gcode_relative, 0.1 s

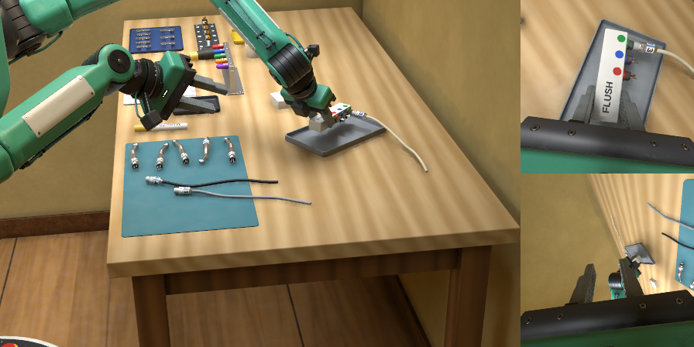R 602 212 273, 45 78 -43, -52 -17 -84, 34. L 574 676 50, 6 59 -80, 99 -11 0, 34. Camera 1433 -958 846, -48 75 -45, 85 52 -3

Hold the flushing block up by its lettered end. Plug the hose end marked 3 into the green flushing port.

T2 G91 G1 X0.3 Y0.6 Z-0.5 A0.0 B0.0 C0.0 S0.3
